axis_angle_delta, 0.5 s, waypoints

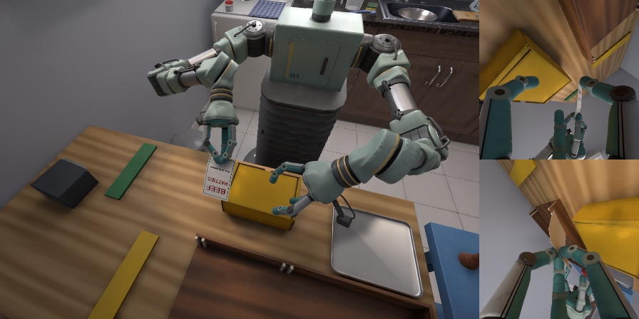R 555 -172 182, 78 23 -58, -46 84 -28, 0, tips 0 -6 146, 7 4 146, -6 3 146. L 604 5 156, 11 -63 -77, 97 -10 22, 73, tips 0 45 146, 39 -22 146, -39 -22 146. Base. Camera 876 -21 630, -59 -18 -79, -29 96 0

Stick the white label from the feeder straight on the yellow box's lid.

right position: -0.7 11.8 -0.7; rotation: 0.34 0.93 0.17 4.3; gripper: 0.3; thumb: 0.0 1.3 -0.8; index: -1.6 -1.0 -1.1; middle: 1.5 -0.8 -1.1
left position: 0.0 0.1 0.0; gripper: 7.4; thumb: 0.0 0.0 0.0; index: 0.0 0.0 0.0; middle: 0.0 0.0 0.0
base: 0.0 0.0 0.0
